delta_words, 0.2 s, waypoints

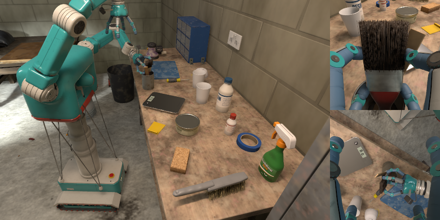R -219 263 1052, 0 100 0, 2 0 100, 126, tips 0 -73 123, 72 0 123, 0 72 123, -72 0 123. L -103 512 1175, 65 34 -68, -38 -63 -68, 62, tips 0 37 122, 40 0 122, 0 -38 122, -37 0 122. Camera 1559, 1 58 82, 100 -1 0

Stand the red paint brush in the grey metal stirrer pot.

R right 0 L up 1 near 1 open 7t500504500i504500500m500496500r496500500
